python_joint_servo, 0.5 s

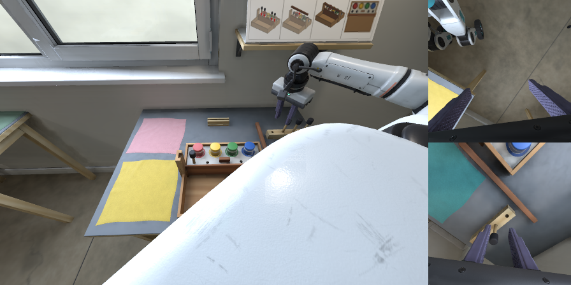R joints 103 106 -103 113 -108 94 -81, 282 -592 145, -1 -25 -97, 100 -5 0, 40. L joints -9 109 21 121 112 -89 36, 341 371 262, 0 0 -100, 0 100 0, 128. Torso joints 347. Base. Head -42 50. Camera 127 -52 552, 48 -43 -77, -67 -74 0
right.servo_j([1.802, 1.853, -1.801, 1.969, -1.883, 1.632, -1.407])
right.gripper.move(0.040)
left.servo_j([-0.165, 1.905, 0.367, 2.107, 1.951, -1.561, 0.624])
left.gripper.move(0.128)
torso.move(0.347)
base.move(0.000, 0.000, 0.000)
head.move(-0.733, 0.874)

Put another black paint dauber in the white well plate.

right.servo_j([1.802, 1.904, -1.867, 1.852, -1.925, 1.508, -1.600])
left.servo_j([-0.166, 1.905, 0.366, 2.108, 1.949, -1.560, 0.624])
